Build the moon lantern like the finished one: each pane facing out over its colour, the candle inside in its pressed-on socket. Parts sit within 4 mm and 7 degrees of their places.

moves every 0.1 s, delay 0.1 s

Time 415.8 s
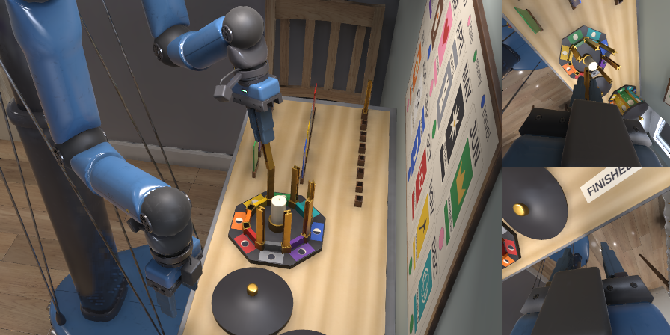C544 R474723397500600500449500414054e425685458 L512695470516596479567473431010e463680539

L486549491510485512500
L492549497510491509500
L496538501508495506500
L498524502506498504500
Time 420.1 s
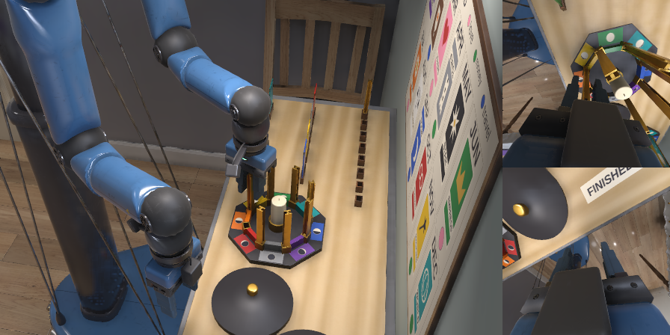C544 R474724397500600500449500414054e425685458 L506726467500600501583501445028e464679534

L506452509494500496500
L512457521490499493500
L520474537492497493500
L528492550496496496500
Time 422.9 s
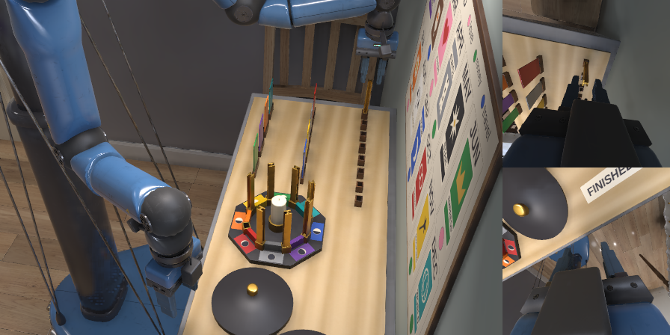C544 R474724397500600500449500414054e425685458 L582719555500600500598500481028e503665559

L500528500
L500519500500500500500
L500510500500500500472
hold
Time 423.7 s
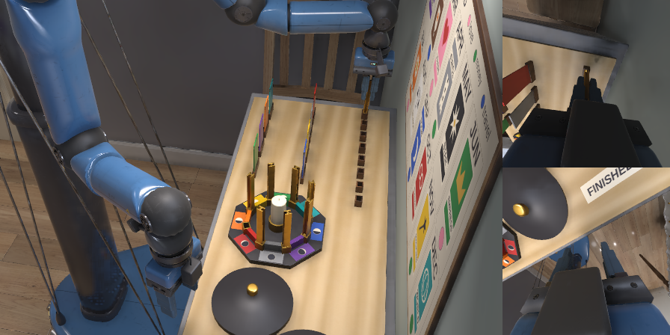C544 R474724397500600500449500414054e425685458 L582730555500600500598500482010e503665559

L500497500
L500480499
L498461497500501500500
L494450491500505500500
L489447484500509500500
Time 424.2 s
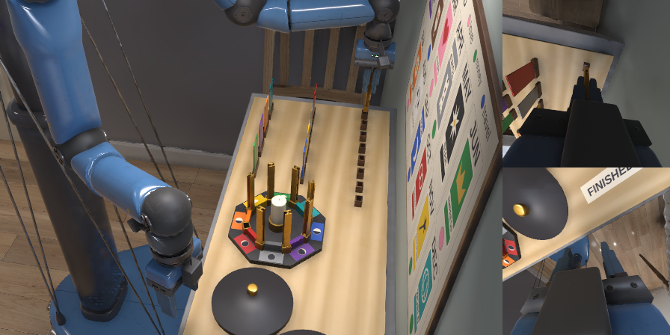C544 R474724397500600500449500414054e425685458 L582721554500600500598500481010e502666559

L484454474500514497500
L479465465499519494500
L476479460500524492500
L475489458500528492500
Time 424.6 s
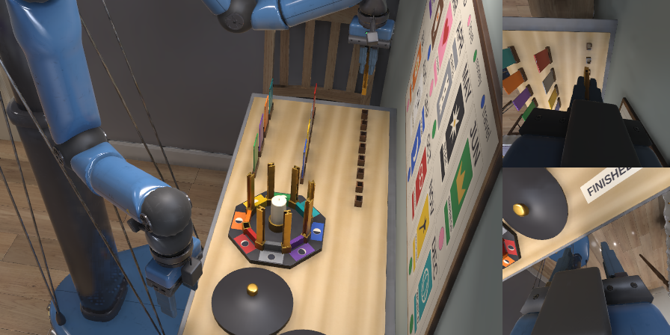C544 R474724397500600500449500414054e425685458 L575702544505600499592495462010e497669555

L475494458500530493500
L476495459501530494500
L476495460502530495500
L476496461502531496500
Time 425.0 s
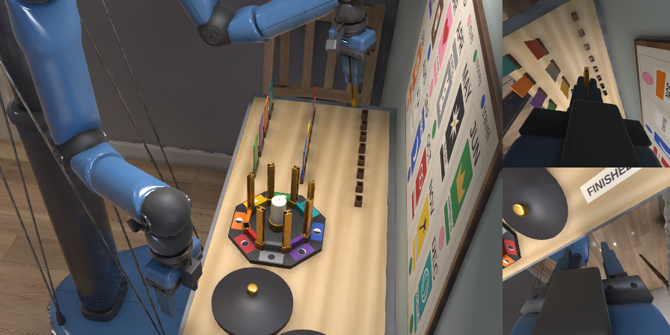C544 R474723397500600500449500414054e425685458 L565698525516599496566486426010e486675549

L476496460502531496500
L475496460502530496500
L475495461502530496500
L474496462503531496500
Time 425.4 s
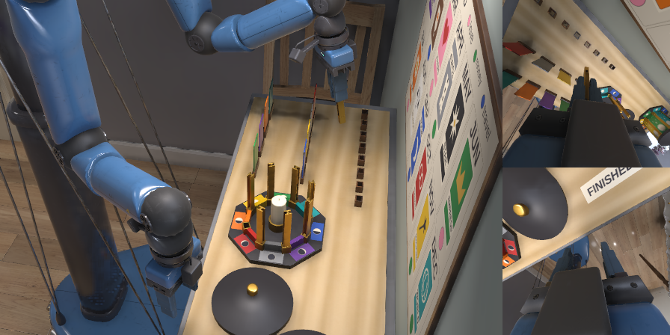C544 R474724397500600500449500414054e425685458 L554696508519598491524486404010e480677545

L473496461503531497500
L473496461503530497500
L473497462503530497500
L472498463503530497500
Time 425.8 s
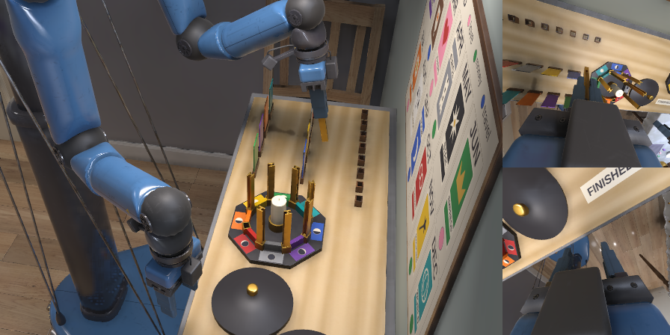C544 R474723397500600500449500414054e425685458 L541694489519597486471492405010e474677539

L470499463503530497500
L469499464503530497500
L469500465504530498500
L467501466504530498500
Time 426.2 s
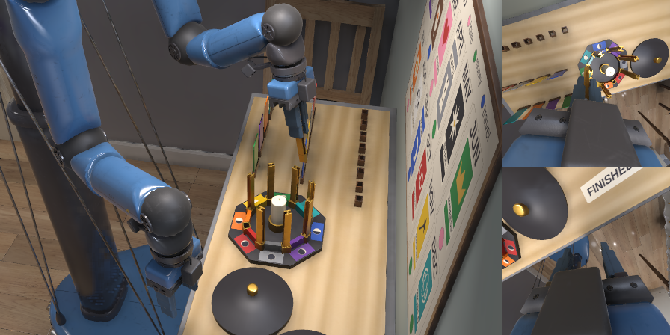C544 R474724397500600500449500414054e425685458 L527694472517597483431499427010e471677533

L464503466504529499500
L462507467505527500500
L464520472507523502500
L469534480510519505500
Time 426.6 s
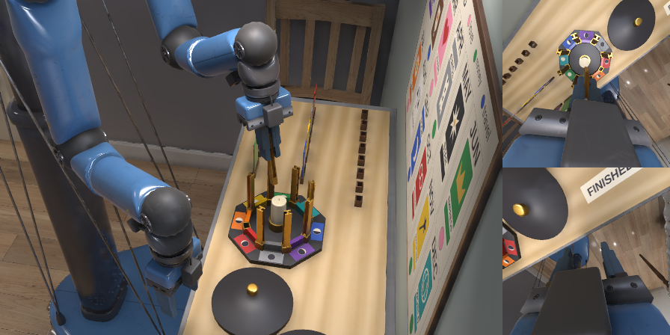C544 R474724397500600500449500414054e425685458 L513696459511598484409504459010e468676528

L479543489511513506500
L489546496510507506500
L496539500506503504500
L499526500502501501500
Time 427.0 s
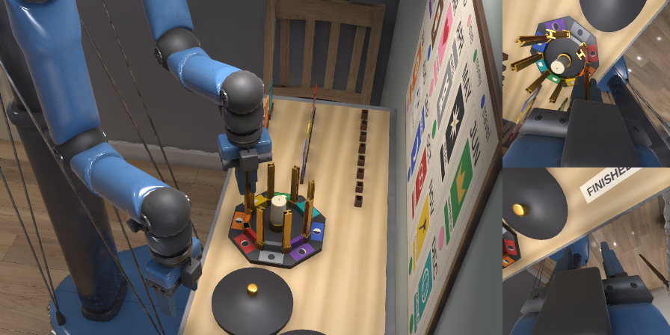C544 R474724397500600500449500414054e425685458 L503716454500600500402500480010e467674523

L500512501
L500503501
hold
hold
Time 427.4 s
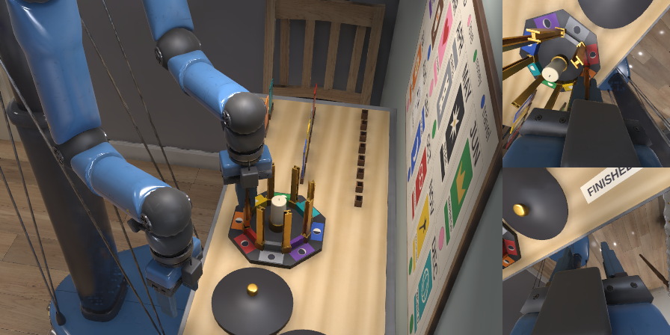C544 R474724397500600500449500414054e425685458 L503721454500600500402500480010e466674524

hold
hold
L500500500
L499502500
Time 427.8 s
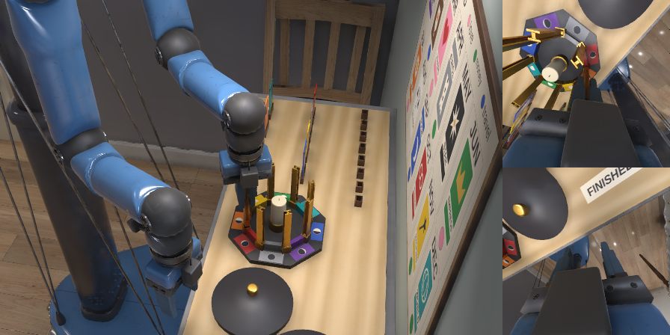C544 R474724397500600500449500414054e425685458 L503721454500600500402500480010e466674524

L499503500
L500505500
L500505500
L500505500
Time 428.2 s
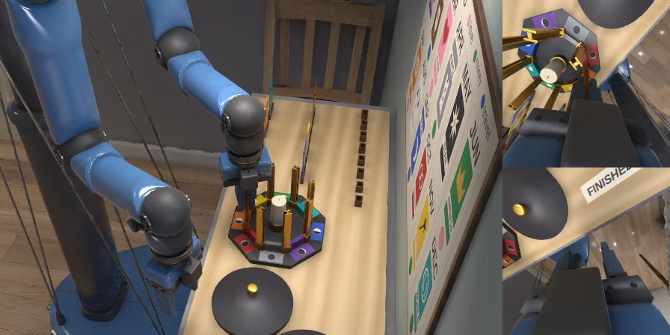C544 R474723397500600500449500414054e425685458 L503723454500600500402500480010e466674524

L500505500
L500506500
L500506500
L500505500
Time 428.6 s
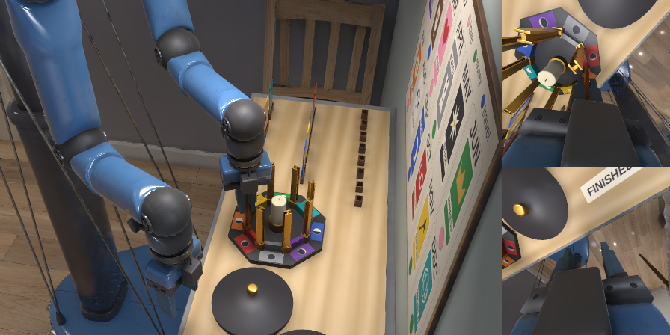C544 R474724397500600500449500414054e425685458 L503725454500600500402500480010e466674524

L500505500500500500518
hold
hold
hold
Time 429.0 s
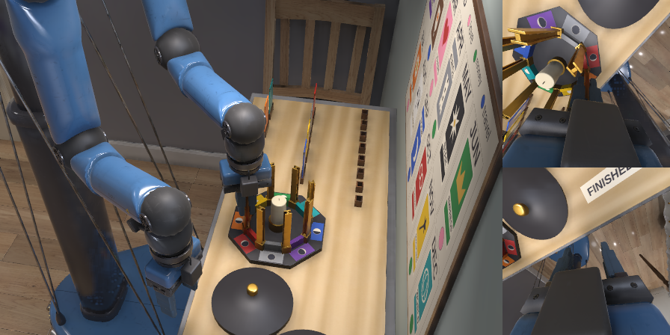C544 R474723397500600500449500414054e425685458 L503727454500600500402500480010e466674524

hold
hold
hold
hold
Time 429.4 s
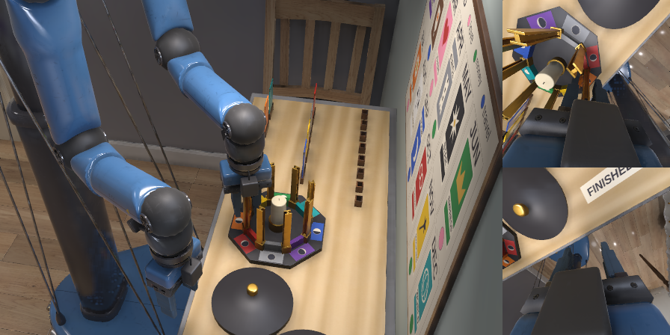C544 R474724397500600500449500414054e425685458 L503727454500600500402500480028e466674524

hold
hold
hold
hold
hold
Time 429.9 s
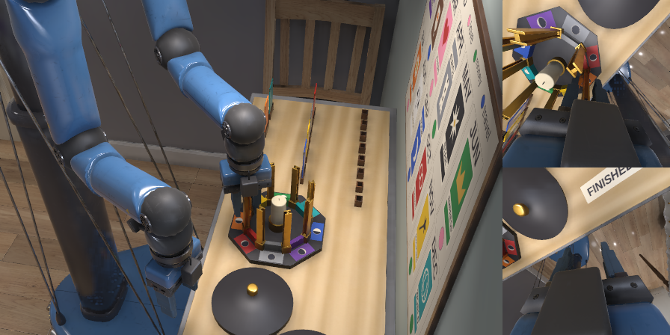C544 R474724397500600500449500414054e425685458 L503727454500600500402500480028e466674524

L500481500
L500462502499500500490
L499454510496501498500
L498458522494502496500
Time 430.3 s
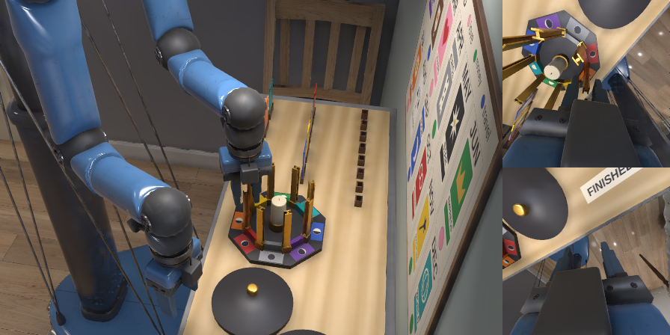C544 R474724397500600500449500414054e425685458 L503716454501600498402500480028e466674524

L497476539494505496500
L497496553496508496500
L498506559498510496500
L502507559500512496500
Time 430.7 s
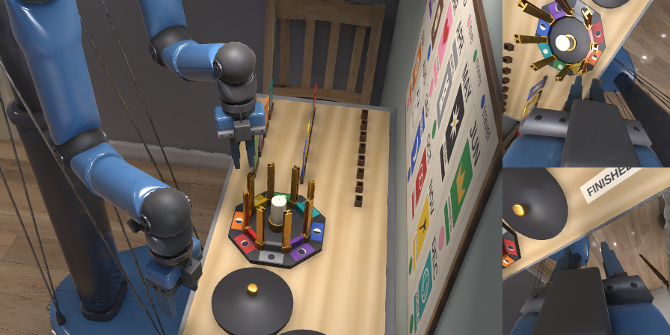C544 R474723397500600500449500414054e425685458 L502709475507599489401506491018e458682543

L506508559503512497500
L508508559504512498500
L511508558504512499500
L514508557505511499500
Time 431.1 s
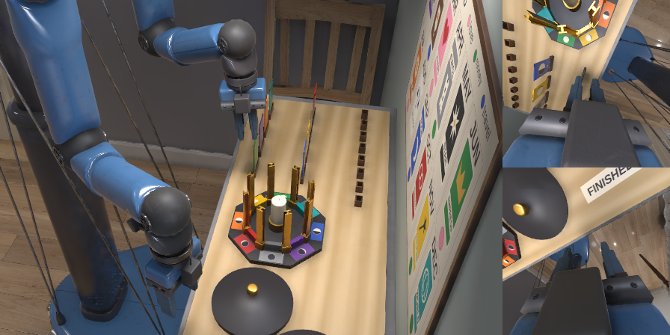C544 R474723397500600500449500414054e425685458 L505712498509599491401509507018e451684556

L516508555505508500500
L515508550504505501500
L510513534503502503500
L505517517503501504500
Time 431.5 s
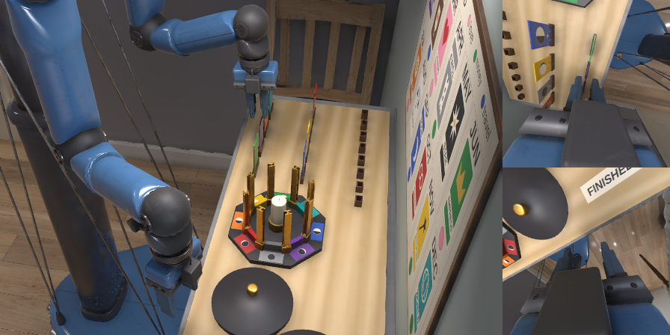C544 R474723397500600500449500414054e425685458 L512716521506600495402507518018e444685563

L502512506
hold
hold
L500500501
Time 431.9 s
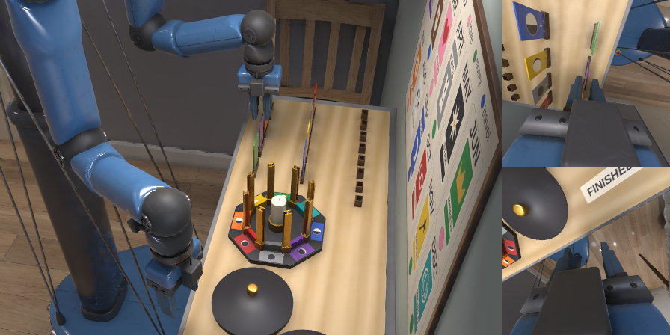C544 R474724397500600500449500414054e425685458 L512719522504600497402504519018e444685563

L500503501501500500500
L500520501502500502500
L500537500503500504500
L500543501
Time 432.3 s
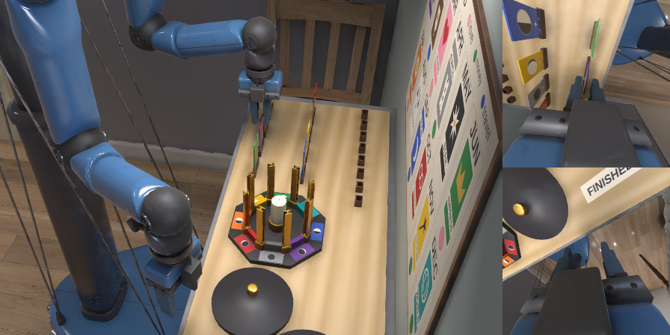C544 R474723397500600500449500414054e425685458 L512725522502600499402502519018e445685563

L500538500
L500525501
L500512500500500500482
L500504500
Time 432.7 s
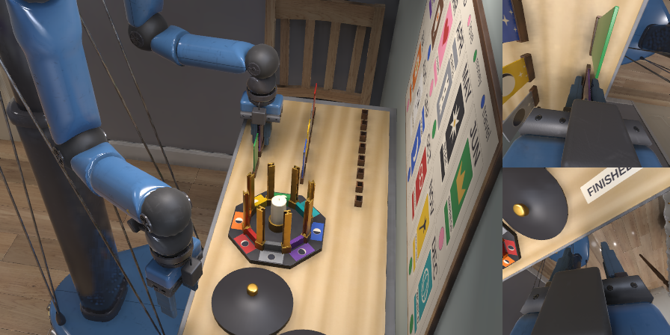C544 R474723397500600500449500414054e425685458 L512740523500600501402500519018e444685563

hold
hold
hold
hold
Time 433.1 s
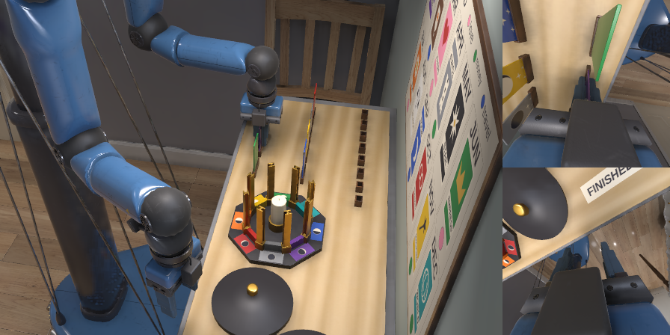C544 R474724397500600500449500414054e425685458 L512740523500600501402500519006e444685563

L500496500
L500479499500499500500
L501461497499498499500
L503452490498491498500
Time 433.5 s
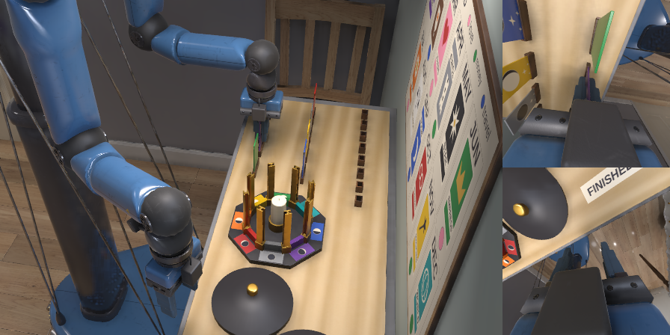C544 R474723397500600500449500414054e425685458 L512734522500600501402500518005e444685563

L504451482497482497500
L506461473495475497500
L508473468493470497500
L509482466492467499500
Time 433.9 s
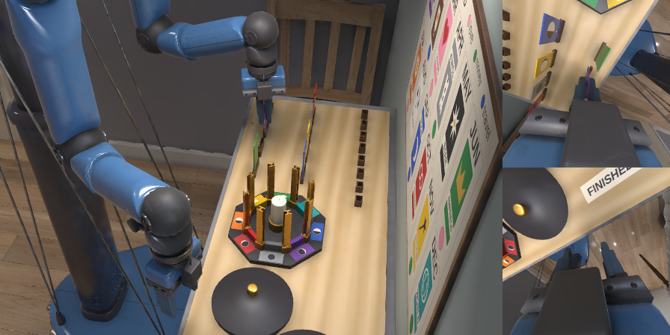C544 R474723397500600500449500414054e425685458 L515715513506600495401505488005e449685560

L508486466493466501500
L508489467493466503500
L508489467493466503500
L507490466494466504500
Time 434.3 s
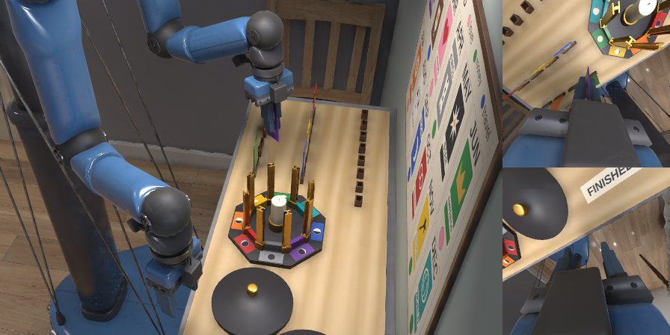C544 R474723397500600500449500414054e425685458 L518709498508599489420500440005e457684553

L507491466495466506500
L508491466496466507500
L508491466496466507500
L507492466497466507500
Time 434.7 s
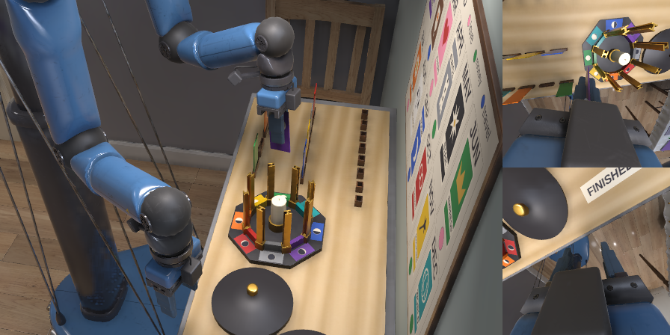C544 R474723397500600500449500414054e425685458 L522705483506599486460490409005e465681544

L506493467498467507500
L506494467500467508500
L507494466501466509500
L508494464504467509500
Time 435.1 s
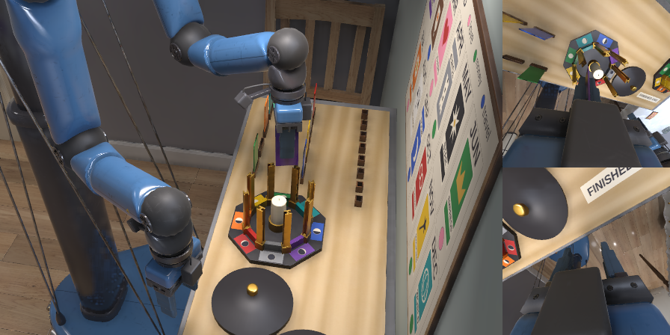C544 R474723397500600500449500414054e425685458 L525703468501599487511487401005e473676532

L508495462506470509500
L509497458505475508500
L509500457503482505500
L506507469502490502500
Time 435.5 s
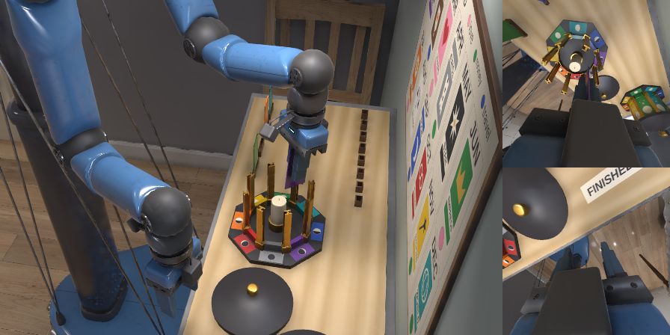C544 R474724397500600500449500414054e425685458 L528701450492600494551499414005e483664516

L503513483
L501510494
L500503500
hold
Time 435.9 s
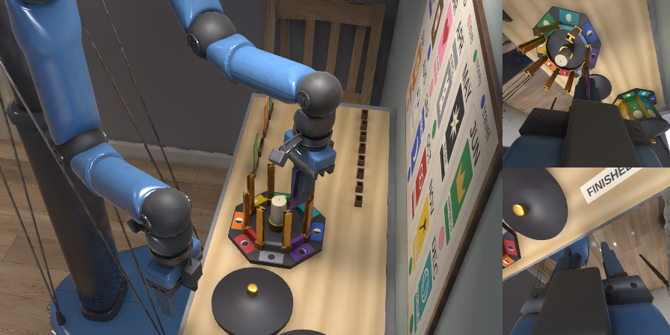C544 R474724397500600500449500414054e425685458 L530705444492600495556501417005e486657509

hold
hold
hold
L500501500
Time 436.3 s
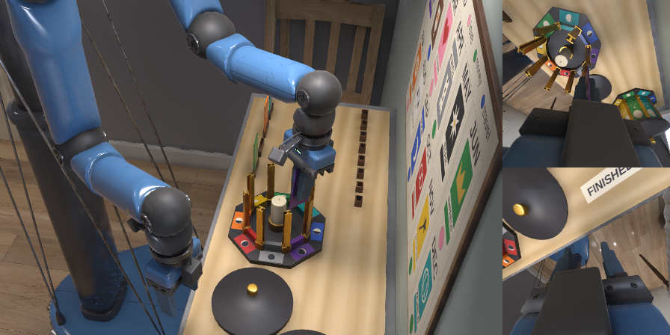C544 R474724397500600500449500414054e425685458 L530705444492600495556500417005e486657510

L500503500
L501504501499500500500
L502504501
L501505501
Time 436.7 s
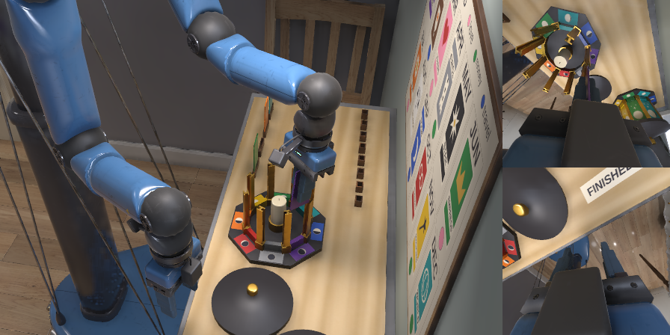C544 R474724397500600500449500414054e425685458 L530706444492599494556500417005e486657510

L501505501
L500505501501500499500
L499504500
hold
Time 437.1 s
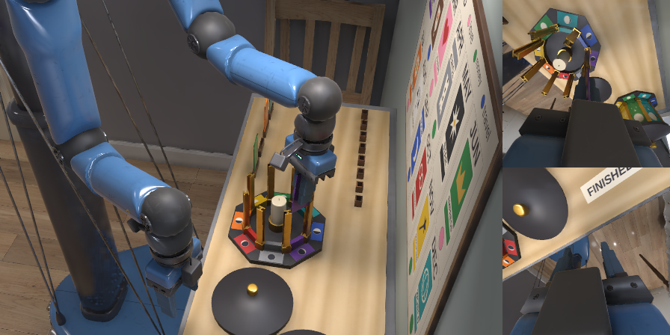C544 R474724397500600500449500414054e425685458 L530709444492600495556500417005e486657510

hold
L499513500503500496500
L498528499505500492500
L498535499504500494500
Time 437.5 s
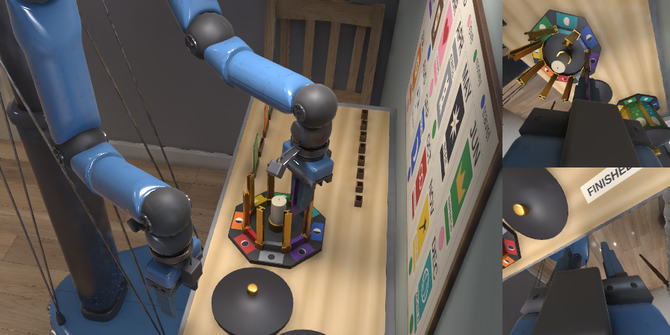C544 R474723397500600500449500414054e425685458 L530713444496600498556500417005e485657510

L499536500
L500533500
L500528500
L500519500
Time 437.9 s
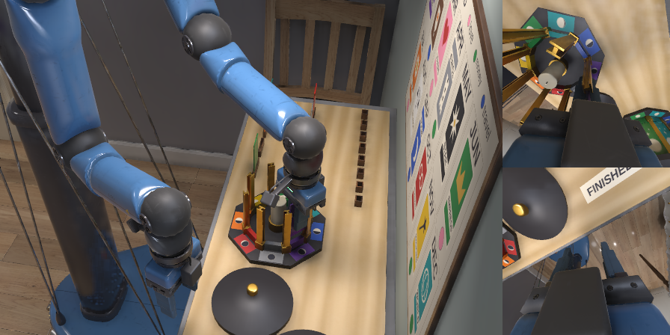C544 R474724397500600500449500414054e425685458 L529728444500600501556501417005e484657508

L500510500499500500512
hold
hold
hold
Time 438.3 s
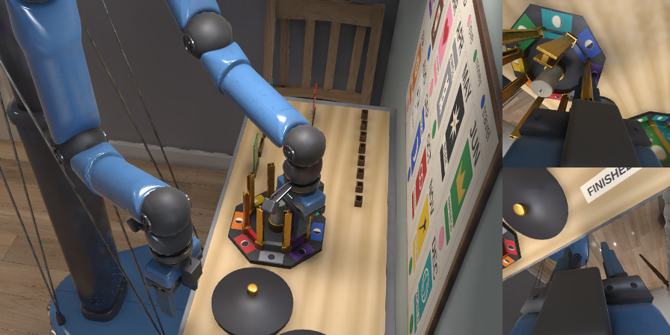C544 R474723397500600500449500414054e425685458 L530732444500600500556500417008e485656508

hold
hold
hold
hold
hold
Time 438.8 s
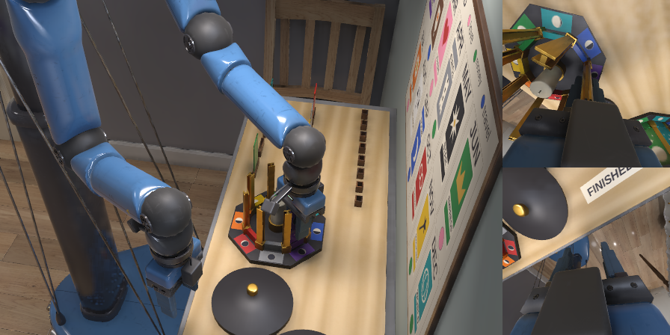C544 R474724397500600500449500414054e425685458 L530733444500600500556500417017e485656508

hold
L500481500
L500461500
L500449501
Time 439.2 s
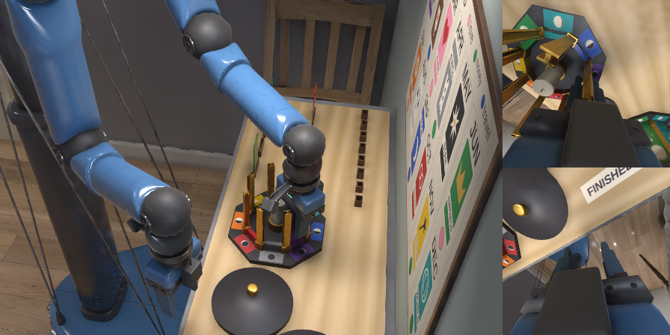C544 R474724397500600500449500414054e425685458 L530729444500600500556500417017e484657508

L500447506500498500500
L502453519501492500500
L504466533501485500500
L506483545500480500500
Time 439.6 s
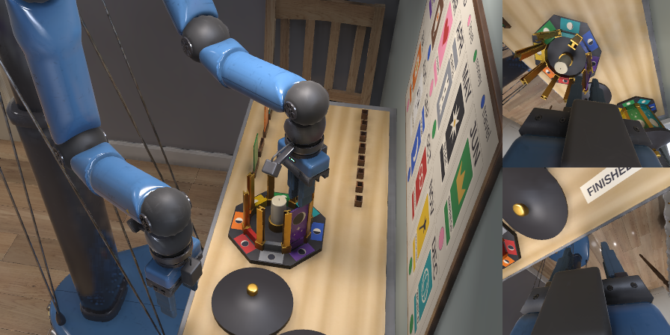C544 R474724397500600500449500414054e425685458 L530708447500600500560500420017e483660511

L507498552500477500500
L508507553499475500500
L508511552498475499500
L507514551499475499500
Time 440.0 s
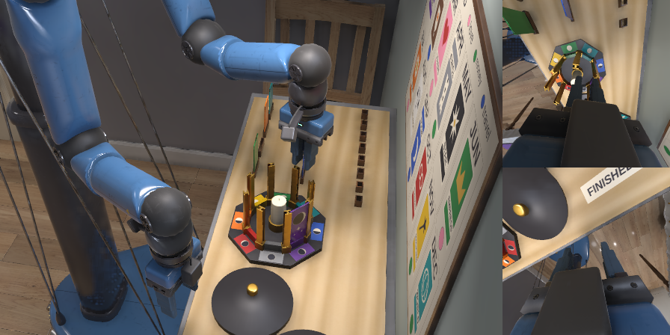C544 R474724397500600500449500414054e425685458 L533705468501600498583498445017e481670525

L506516550500476500500
L505517549502481501500
L505519545503488502500
L504521530502494502500
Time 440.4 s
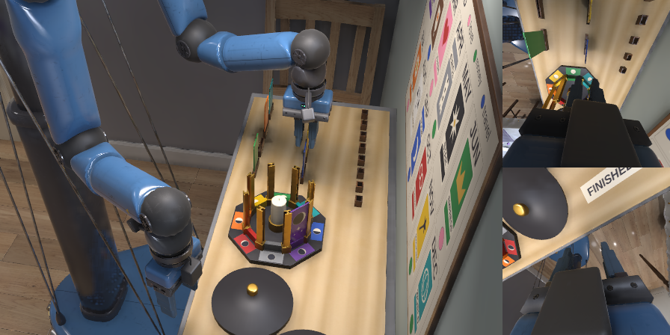C544 R474723397500600500449500414054e425685458 L536713493501600499598499478017e475678541

L502521514
L500513505
hold
hold
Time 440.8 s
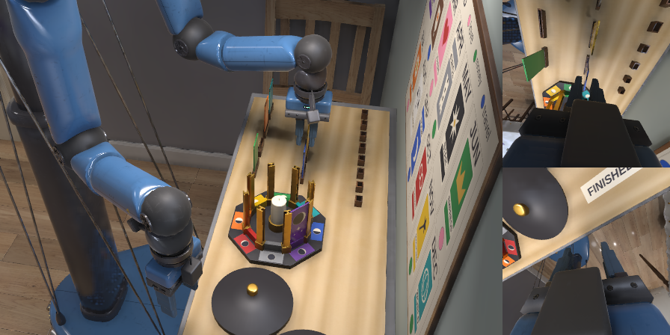C544 R474723397500600500449500414054e425685458 L537720499500600500598500481017e473679543

hold
L500519500
L501539500
L500544500
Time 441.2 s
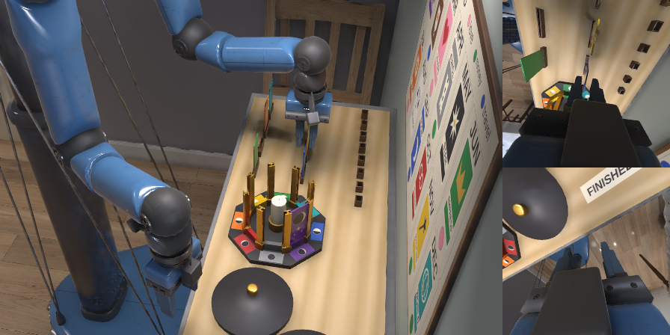C544 R474724397500600500449500414054e425685458 L537723499500600500598500481017e473679543

L500538500
L499525500
L500512500500500499482
L500504500
